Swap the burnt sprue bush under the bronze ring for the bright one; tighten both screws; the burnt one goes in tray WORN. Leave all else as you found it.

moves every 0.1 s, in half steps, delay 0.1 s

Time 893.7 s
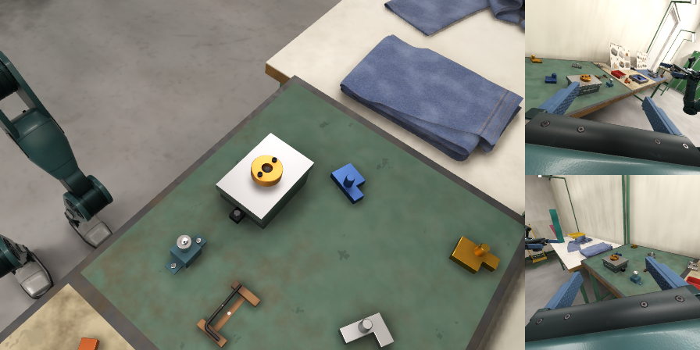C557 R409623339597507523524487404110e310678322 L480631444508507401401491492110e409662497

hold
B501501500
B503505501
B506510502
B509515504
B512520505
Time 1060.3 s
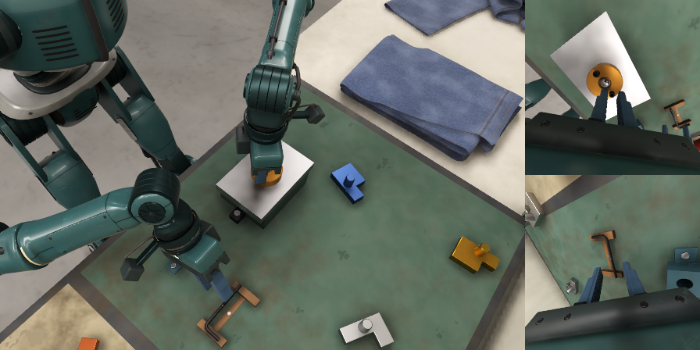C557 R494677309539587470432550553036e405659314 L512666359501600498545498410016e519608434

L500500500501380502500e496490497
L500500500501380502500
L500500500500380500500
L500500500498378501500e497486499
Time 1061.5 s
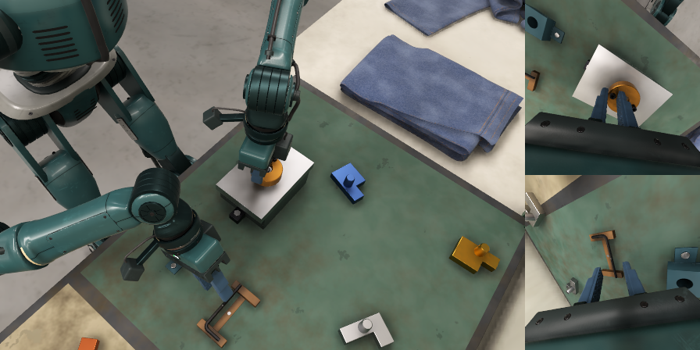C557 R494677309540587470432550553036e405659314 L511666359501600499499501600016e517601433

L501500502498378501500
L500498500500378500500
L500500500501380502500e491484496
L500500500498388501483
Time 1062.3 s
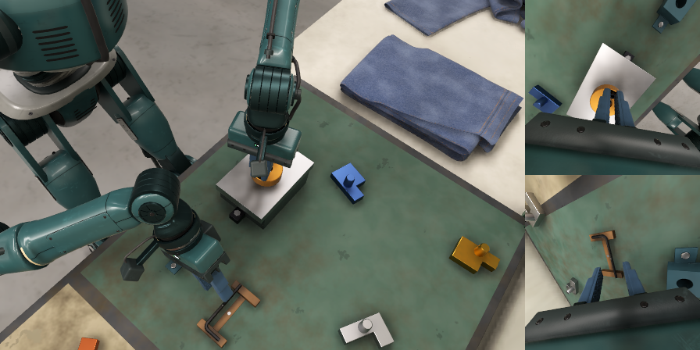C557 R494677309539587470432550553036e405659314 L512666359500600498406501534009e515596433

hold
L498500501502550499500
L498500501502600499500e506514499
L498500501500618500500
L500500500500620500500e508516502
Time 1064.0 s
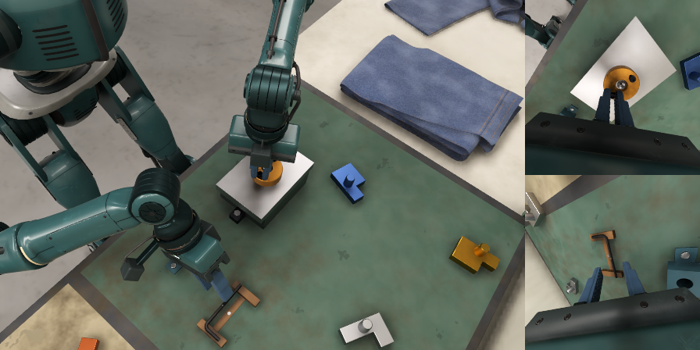C557 R494678309539587470432550553036e405659314 L512666359501600499593499465009e519607434

L498498497499620498500e502506499
L498498497499620498500
L496498497500622500500
L496498497500622500500e501506502
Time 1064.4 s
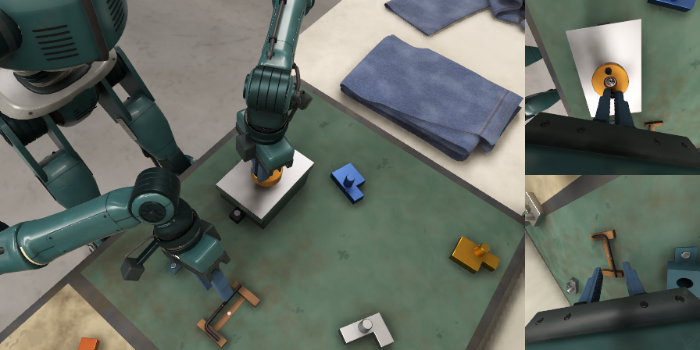C557 R494677309539587470432550553036e405659314 L512666359501600499531499405009e520610434

L496498497500620500500
L496498497500622500500
L496498497500622500500e501506502
L497498499500622500500
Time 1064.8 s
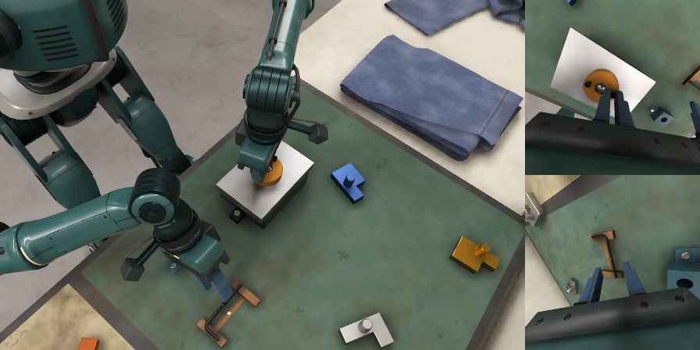C557 R494678309539587470432550553036e405659314 L512666359501600499436500423009e520611434

L497496499500622500500
L497496499500614500510e501502502
L497496499500572500508
hold
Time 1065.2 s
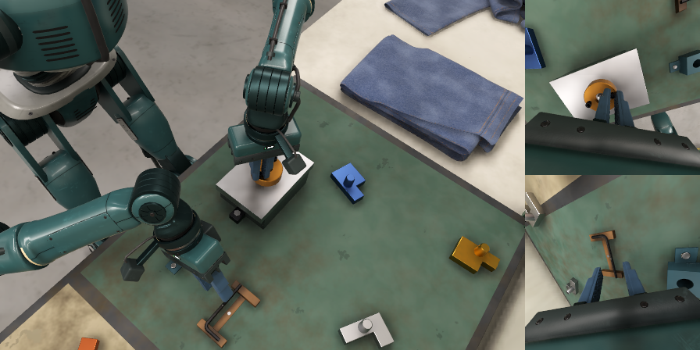C557 R494677309539587470432550553036e405659314 L512666359501600499401501485017e520612434

hold
L502502499500492500500
L500502500498450501500
L500500500499404503500
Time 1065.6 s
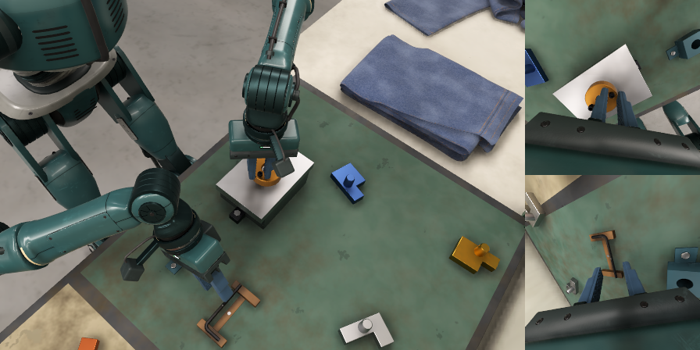C557 R494678309539587470432550553036e405659314 L512666359501600499401501484017e520612434

L500500500501384502500e498492501
L500500500500380500500
L500500500500378500500e498488501
L500500500498378501500
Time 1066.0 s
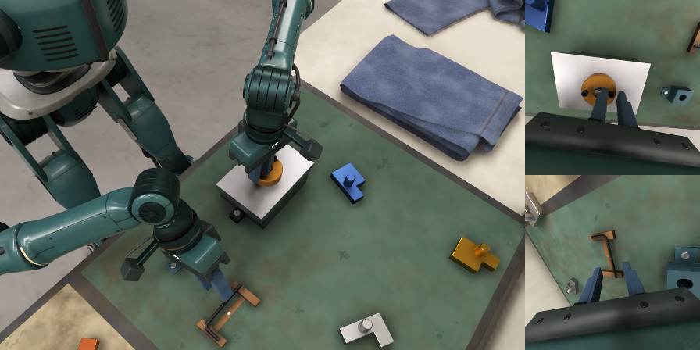C557 R494678309539587470432550553036e405659314 L511666359501600499447499415017e520611434

L500500500498378501500
L500500500501380502500e497490499
L500500500501380502500
L500498500500380500500
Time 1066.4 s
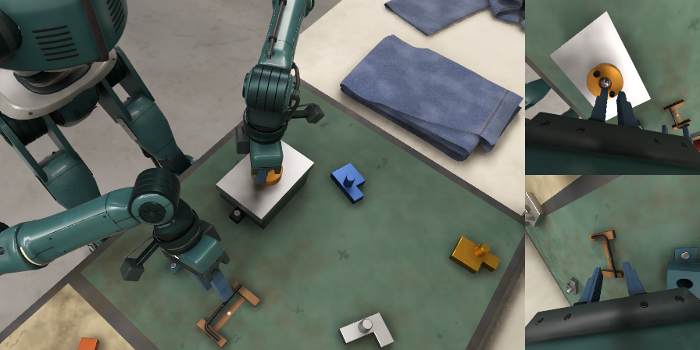C557 R494678309539587470432550553036e405659314 L511666359500600499534499406017e519609434

L501500502500378500500e498488501
L501500502498378501500
L499500498498380501500e496486497
L500500500501380502500
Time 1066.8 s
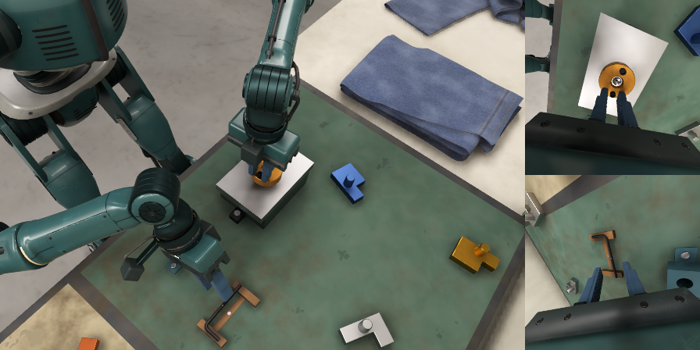C557 R494678309539587470432550553036e405659314 L512666359501600499598499479017e519606434

L500500500499378503500
L500500500498378501500e497484502
L500500500500378500500
L500500500501380502500
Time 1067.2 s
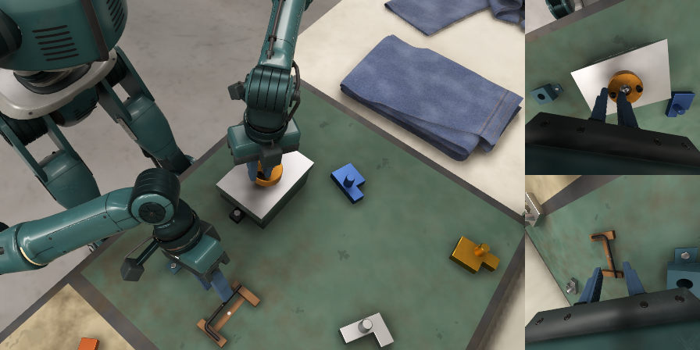C557 R494678309539587470432550553036e405659314 L512666359501600499584500554017e518604434

L500502500498378501500e497486502
L500500500498378501500
L498498501500380500500
L500500500501380502500e494486497
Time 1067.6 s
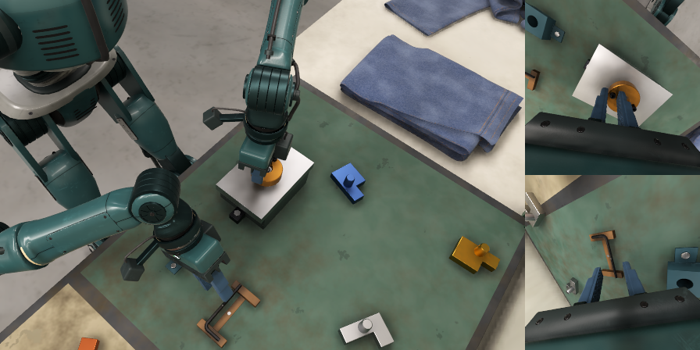C557 R494677309539587470432550553036e405659314 L511666359501600499510501599017e517601433

L500500500498378501500
L500500500500378500500e491478500
L500500500500380500500
L502500499500388500483
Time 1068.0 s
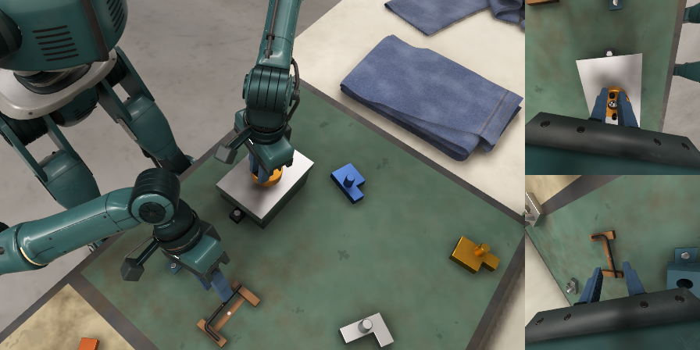C557 R494677309539587470432550553036e405659314 L511666359501600499429501570017e515597433

L500500500498428501500
hold
L498500501500496500500
hold
